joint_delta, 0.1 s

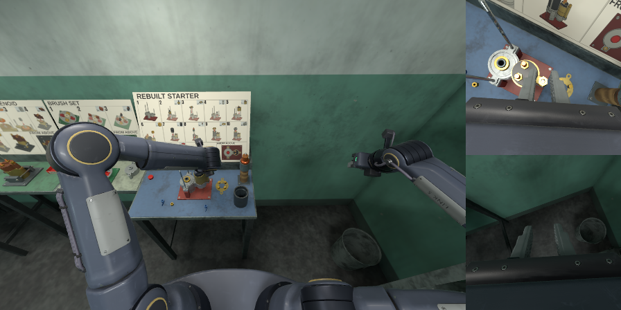R joints 92 42 97 101 101 -59 31, 484 -475 257, 56 -15 -82, -25 -97 0, 33. L joints -4 40 22 104 95 -53 102, 553 124 163, 53 22 -82, 40 -92 0, 21. Torso joints 535. Base. Head 0 45. Camera 54 -1 749, 71 0 -71, 0 -100 0

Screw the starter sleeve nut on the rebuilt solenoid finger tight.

L516500515476556495438506 B500500500
